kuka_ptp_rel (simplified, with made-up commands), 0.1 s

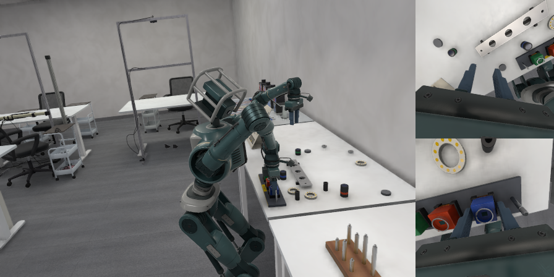R joints 137 14 -130 130 -63 45 73, 295 -64 48, 1 1 -100, 27 -96 0, 50. L joints 132 62 -100 104 -63 112 16, 378 310 262, -1 0 -100, -50 -87 0, 35. Torso joints 319. Base. Camera 439 -1316 747, -31 89 -32, 95 29 -11

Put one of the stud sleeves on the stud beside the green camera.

R: PTP_REL {A1 0.62, A2 0.90, A3 1.21, A4 -1.44, A5 2.26, A6 2.32, A7 -1.18}
L: PTP_REL {A1 -0.06, A2 -0.01, A3 -0.03, A4 -0.10, A5 -0.05, A6 -0.02, A7 -0.10}
